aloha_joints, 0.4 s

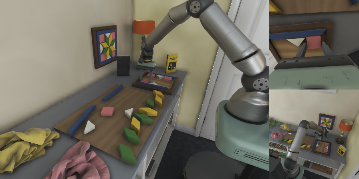R joints 3 42 -19 92 17 49 59, 583 -158 46, 0 0 -100, 100 5 0, 54. Torso joints 323. Base. Camera 246 719 446, 38 -80 -46, -90 -44 3
[0.049, 0.733, -0.336, 1.604, 0.295, 0.860, 1.024, 0.49, 0.323, 0.000, 0.000, 0.000]

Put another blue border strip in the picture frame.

[-0.033, 0.636, -0.370, 1.535, 0.254, 1.023, 1.127, 0.49, 0.323, 0.000, 0.000, 0.000]
